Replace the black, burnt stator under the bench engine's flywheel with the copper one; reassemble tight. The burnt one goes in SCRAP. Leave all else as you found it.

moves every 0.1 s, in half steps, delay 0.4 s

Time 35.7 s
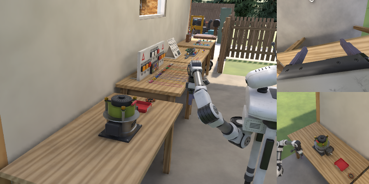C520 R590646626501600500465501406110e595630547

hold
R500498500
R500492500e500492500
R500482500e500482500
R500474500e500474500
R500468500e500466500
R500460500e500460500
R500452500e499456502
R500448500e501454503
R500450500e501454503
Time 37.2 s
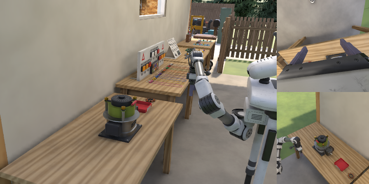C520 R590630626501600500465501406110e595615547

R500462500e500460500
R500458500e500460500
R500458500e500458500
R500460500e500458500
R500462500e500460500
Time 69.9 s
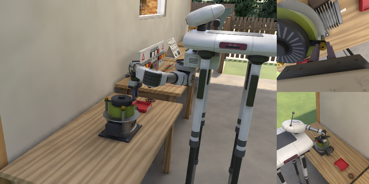C520 R501657663501600500546499589023e522593575

R499500502499378502500e505472504
R500500500499382502500
R500500500499394502500
R500502500500412500510
R500502500500448500500
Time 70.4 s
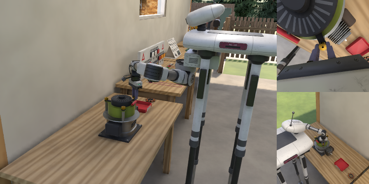C520 R500657663501600500441500581023e524585576

R500502500499480502500
hold
R500498500500506500500
R500498500500534500500
R500500500500564500500
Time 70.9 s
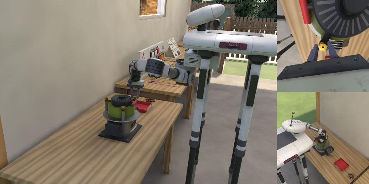C520 R500657663500600500402500519033e525579577

R500502500500590500500
R500500500500606500500e491536495
R500500500500612500500
R500500500499612502500
R500500500497612501500
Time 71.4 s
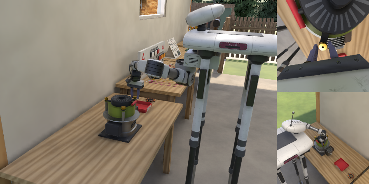C520 R500657663500600500413500549033e525580577

R500500500498614499500
R500500500498614499500
R500500500500614500500
R500500500500614500500e494534498
R500500500500612500500
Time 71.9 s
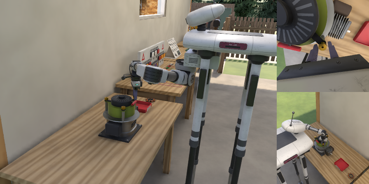C520 R501657663500600500495500600033e523588575

R500500500500612500500
R500500500498614499500
R498500499498614499500
R498500499500612500500
R501500498500612500500
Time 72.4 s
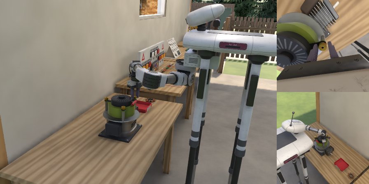C520 R501657663500600501583500555033e522596574

R500500500500614500500
R500500500497614501500
R500500500497614501500
R500500500500614500500
R500500500500610500500
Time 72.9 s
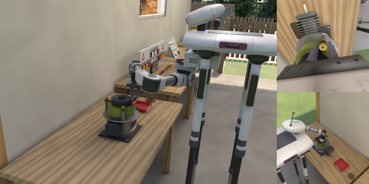C520 R500657663500600501590500457033e521601574

R500500500498598499500
R500500500498582499479
R500500500500550500500
hold
hold
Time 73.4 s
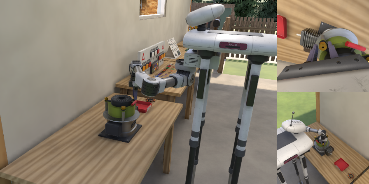C520 R500657663500600501511501401033e521605574

hold
hold
R500500500500468500500e499500502
R500500500500434500500
R500500500500408500500
R500498500500394500500e500484500
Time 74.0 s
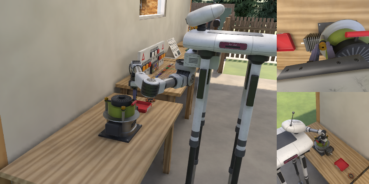C520 R500657663500600500481500402023e520607574

R500498500502388501500
R500498500502386501500
R500498500502386501500
R499498502502386501500
R499498502502386501500
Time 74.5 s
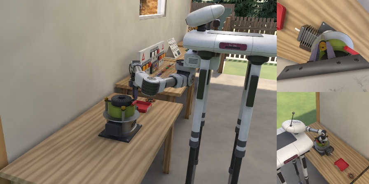C520 R500657663500600500549500413023e521605574

R499496502502386501500e505482497
R499496502502386501500
R499496502502386501500
R499496502501386503500e504478499
R499496502501386503500
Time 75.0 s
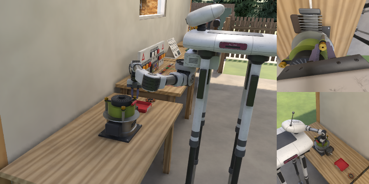C520 R500657663500600499600500498023e521599574

R499496502501388503500
R499496502501388503500
R499496502501386503500
R499494502501386503500e508472502
R499494502501386503500
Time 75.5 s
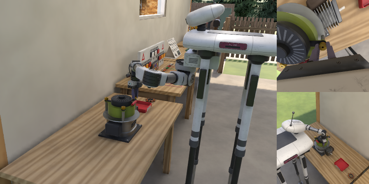C520 R500657663501600500552500585023e522593575

R499494502501386503500
R499494502499386502500
R500496500499390502500e506470506
R500500500500402500500
R502500501500418500500
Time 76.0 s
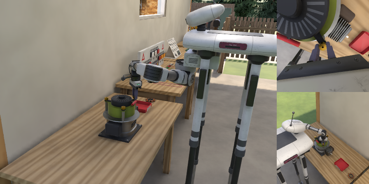C520 R500657663501600500454500589023e524586576

R502500501500450500500
hold
R500500500
hold
R500496500
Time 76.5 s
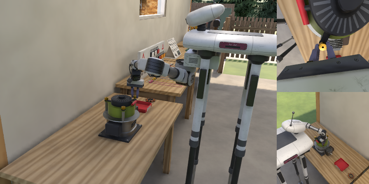C520 R500656663500600500402500522023e525578578

R500484500
R500468500e508494496
R500446500e505512491
R498434506500506500500e497516495
R488450536500534500500
R480478569500568500500
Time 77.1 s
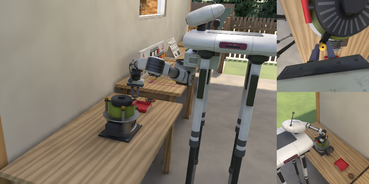C520 R500655663500600500402500519023e526577578

R471506598500594500500
R464522610500606500500
R462534616500612500500e408550603
R464540617499612502500e419556608
R464548617501612503500e433554609
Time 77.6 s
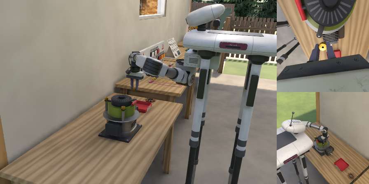C520 R498643670500600500409500542023e520579582

R464552617501612503500
R462556616502612501500
R463560614501610503500
R464564610501606503500
R466568607501604503500
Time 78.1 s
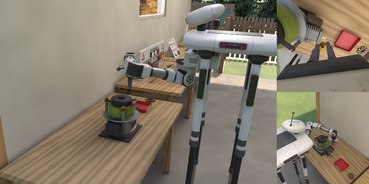C520 R490652700501600500487500599023e498591610

R466574605502600501500
R467580601502598501500
R469586595501592503500
R471594589503584503500
R473604577503572503500
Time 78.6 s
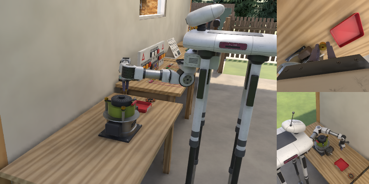C520 R481668730501600499576500565023e490603639

R476610562501560503500
R486602537501538503500
R492584518502518501500
R494558504
R497534501
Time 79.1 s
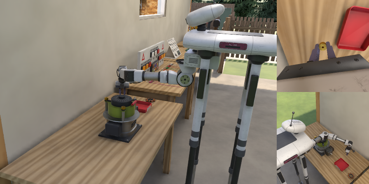C520 R474692754501600500600499491023e493617666

R498514499
hold
hold
R500504500
R500506500
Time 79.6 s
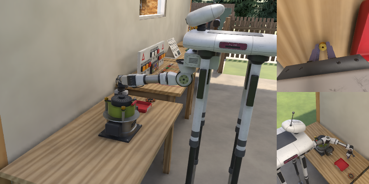C520 R473712759501600500596500473023e497628675

hold
R500504500
hold
hold
R500504500500500500513
hold
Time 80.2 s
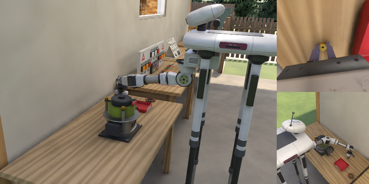C520 R472713759500600500596500473023e498628675

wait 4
R500490500
R501472498
R499444497
R499412496500502500500
R497392476500510500504
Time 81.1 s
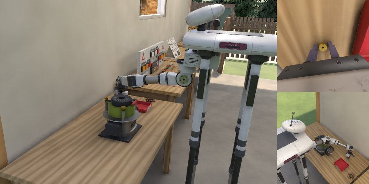C520 R472713759500600500596500473036e498628675

R491392444499524502500
R483402415499538502500
R482412400498546499500
R481422391498548499500
R482428387498550499500e494468389
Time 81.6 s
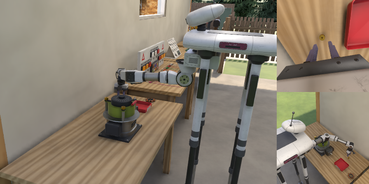C520 R472693756500600501595500468036e494619670

R479434384498552499500
R477436381498554499500
R478440379498556499500
R478444379498556499500
R477448377498556499500
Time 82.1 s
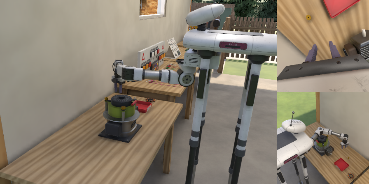C520 R467671729499600501574501432040e489606643

R477450377498556499500
R477454375498556499500
R477458375498556499500
R476466372498558499500
R476474372498558499500
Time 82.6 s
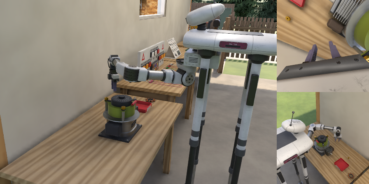C520 R460656697500600500531501405040e494599615

R479488388500552500500
R485508415500540500500
R491518449497524501500
R495518477497510501500
R497510495
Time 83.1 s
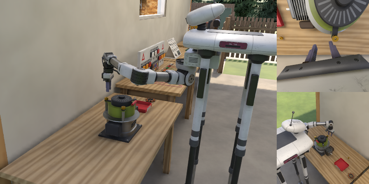C520 R454646664500600501480501402040e506596592

R498506499
R500502500500500500500
hold
hold
hold
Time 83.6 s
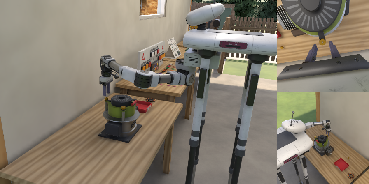C520 R452649655500600500466500406040e511599585

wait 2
R501512503
R501522503
R501532503
R500534500
R500528500
R500518500
R500510500
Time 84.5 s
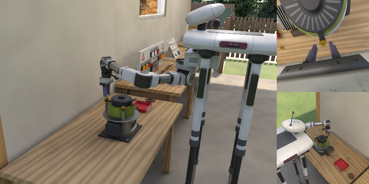C520 R452652655500600500465500406040e511600585

R500504500
hold
R500500500500500500472
hold
hold
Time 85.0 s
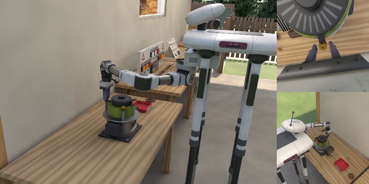C520 R452658655500600500465500406040e511603585

hold
hold
hold
hold
hold
R500500500500466500500
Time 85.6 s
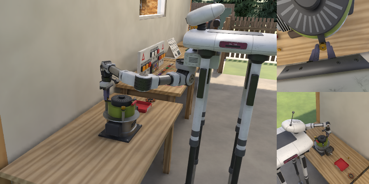C520 R452658655500600500465500406023e511603585

R500500500500432500500
R500500500501404498500
R500500500501390498500e499498502
R500500500503384499500
R501500498503382499500
R501500498502382501500
R501500498502382501500
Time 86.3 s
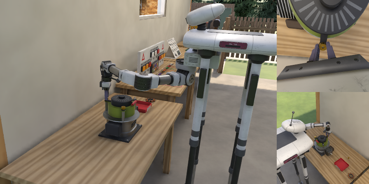C520 R452658655500600500507500400023e510602585

R501500498502380501500
R501500496502380501500e503496497
R501500496502382501500
R503500497502382501500
R503500497501382498500
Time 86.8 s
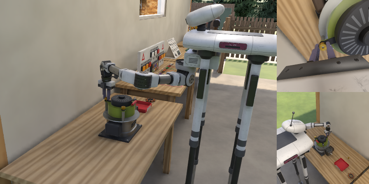C520 R452658656500600500591500458023e510600585

R505500497501382498500
R505500497501382498500
R505500497503382499500
R505500497503382499500e503492499
R506500500503382499500
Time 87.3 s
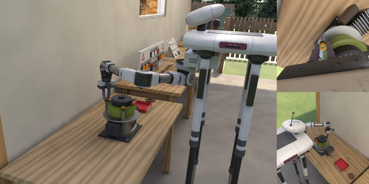C520 R452658656500600500580500560023e511597585

R506500500503382499500
R506500500503382499500
R506500502503382499500
R506500502503382499500
R506500502504382499500e504488499
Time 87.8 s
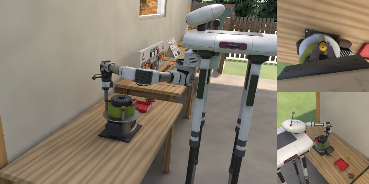C520 R451658655499600499485500599023e511594586

R505500504504384499500
R505500504504396499500
R503500503503414499510
R503500503503450499500
R503500503502482501500
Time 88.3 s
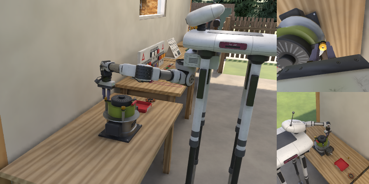C520 R452658655500600499406500534023e512589587

hold
R500500500500506500500
R500500500500534500500
R499500502500568500500
R500500500500598500500
